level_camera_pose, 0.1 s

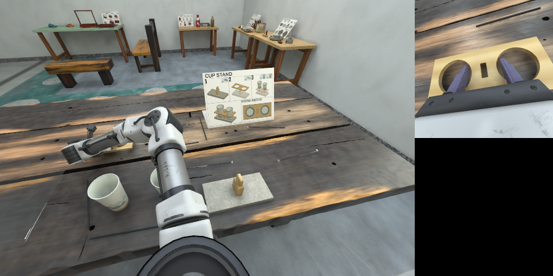R -501 530 526, -19 58 80, 97 0 23, 70. Base. Camera 562, 0 68 73, 100 0 0
R375632381481558580597500523070 B500500500

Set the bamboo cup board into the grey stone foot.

R375632381481558580597500523030
